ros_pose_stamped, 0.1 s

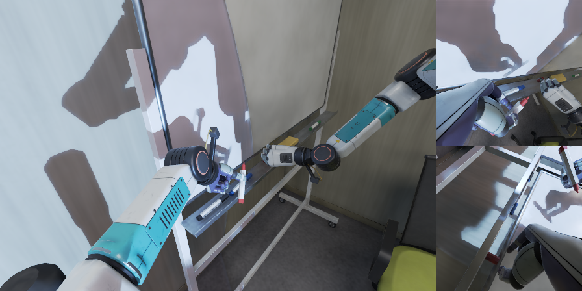R 499 -363 1001, 78 -55 -30, 58 82 0, 13, tips 15 24 122, 15 70 123, 6 36 87, -9 32 78, -18 32 70. L 445 -118 1060, -48 -72 -50, -84 20 51, 0, tips 17 -38 122, 17 -63 122, 7 -33 70, -8 -29 64, -17 -31 56. Camera 149 247 1419, 64 -62 -47, -72 -69 -7
right_pose: {position: {x: 0.4991, y: -0.3631, z: 1.0010}, orientation: {x: 0.243, y: 0.769, z: -0.179, w: 0.563}}
right_gripper: {position: 0.0135}
right_thumb: {thumb_x: 0.0146, thumb_y: 0.0245, thumb_z: 0.1224}
right_index: {index_x: 0.0149, index_y: 0.0695, index_z: 0.1230}
right_middle: {middle_x: 0.0063, middle_y: 0.0363, middle_z: 0.0867}
right_ring: {ring_x: -0.0090, ring_y: 0.0318, ring_z: 0.0784}
right_little: {little_x: -0.0180, little_y: 0.0321, little_z: 0.0699}
left_pose: {position: {x: 0.4448, y: -0.1176, z: 1.0600}, orientation: {x: 0.627, y: -0.599, z: 0.089, w: 0.490}}
left_gripper: {position: 0.0000}
left_thumb: {thumb_x: 0.0170, thumb_y: -0.0378, thumb_z: 0.1216}
left_index: {index_x: 0.0169, index_y: -0.0635, index_z: 0.1225}
left_middle: {middle_x: 0.0067, middle_y: -0.0326, middle_z: 0.0698}
left_ring: {ring_x: -0.0077, ring_y: -0.0287, ring_z: 0.0641}
left_little: {little_x: -0.0169, little_y: -0.0306, little_z: 0.0562}

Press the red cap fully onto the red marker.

right_pose: {position: {x: 0.5082, y: -0.3687, z: 0.9909}, orientation: {x: 0.243, y: 0.769, z: -0.179, w: 0.564}}
right_gripper: {position: 0.0099}
right_thumb: {thumb_x: 0.0146, thumb_y: 0.0275, thumb_z: 0.1224}
right_index: {index_x: 0.0149, index_y: 0.0675, index_z: 0.1230}
right_middle: {middle_x: 0.0064, middle_y: 0.0362, middle_z: 0.0866}
right_ring: {ring_x: -0.0091, ring_y: 0.0316, ring_z: 0.0777}
right_little: {little_x: -0.0176, little_y: 0.0325, little_z: 0.0704}
left_pose: {position: {x: 0.4450, y: -0.1173, z: 1.0601}, orientation: {x: 0.627, y: -0.599, z: 0.089, w: 0.490}}
left_gripper: {position: 0.0001}
left_thumb: {thumb_x: 0.0189, thumb_y: -0.0545, thumb_z: 0.1145}
left_index: {index_x: 0.0188, index_y: -0.0459, index_z: 0.1175}
left_middle: {middle_x: 0.0067, middle_y: -0.0323, middle_z: 0.0700}
left_ring: {ring_x: -0.0079, ring_y: -0.0290, ring_z: 0.0629}
left_little: {little_x: -0.0165, little_y: -0.0307, little_z: 0.0576}
